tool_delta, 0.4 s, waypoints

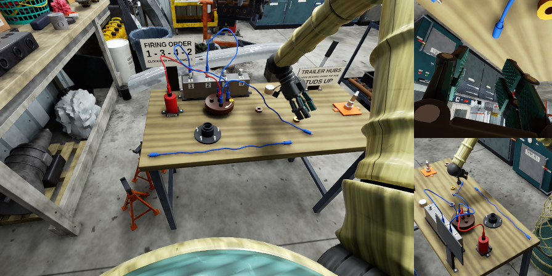R 416 504 642, 56 68 -47, 66 -2 75, 51. Base. Camera 619, 0 72 69, 100 0 0

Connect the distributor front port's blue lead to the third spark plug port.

R503513547498483495500 B500500500
